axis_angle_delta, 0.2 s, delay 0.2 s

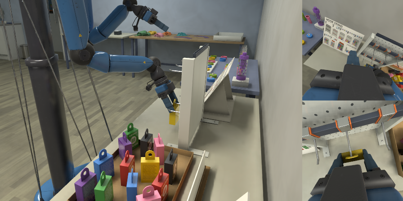R 490 -167 862, 42 -27 -87, -54 -84 0, 61. L 490 88 1198, 80 -25 -54, -25 -97 7, 0. Base. Camera 258 -1136 1301, 12 92 -38, 99 -13 0

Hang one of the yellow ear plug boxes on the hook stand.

right position: 3.4 -2.0 -0.5; rotation: -0.11 -0.75 0.65 0.1; gripper: 5.5
left position: 0.0 0.0 0.0; gripper: 0.0
base: 0.0 0.0 0.0
